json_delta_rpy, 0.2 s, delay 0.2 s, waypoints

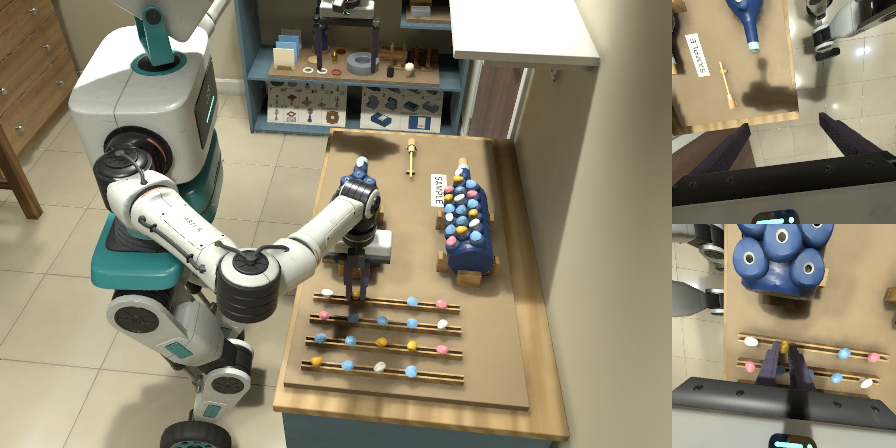R 437 -216 59, 0 0 -100, 99 -12 0, 18. L 431 383 253, 0 0 -100, -99 12 0, 128. Base. Camera 385 -976 988, 1 72 -69, 100 -1 0

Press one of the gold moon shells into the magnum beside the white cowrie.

{"right": {"position": {"x": 0.1, "y": 10.0, "z": 70.0}, "rotation": {"roll": 0.1, "pitch": 0.0, "yaw": 0.4}, "grip": 0.00}, "left": {"position": {"x": -0.7, "y": -0.3, "z": 0.5}}, "base": {"forward": 0.2, "left": 0.0, "turn_left": 0.0}}
